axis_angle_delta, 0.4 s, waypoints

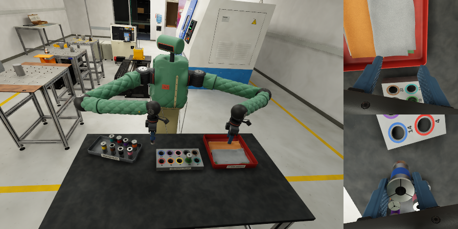R 657 -125 1041, -1 -1 -100, 100 0 -1, 37. L 687 368 1057, 0 0 -100, 97 -26 0, 56. Base. Camera 1454 -87 1747, -83 8 -56, 4 100 7

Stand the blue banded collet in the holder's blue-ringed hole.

right position: 0.7 5.9 -2.8; rotation: 0.19 -0.22 -0.96 1.4; gripper: 2.7
left position: 0.0 0.0 0.0; rotation: 0.91 -0.39 -0.11 0.1
base: 0.0 0.0 0.0
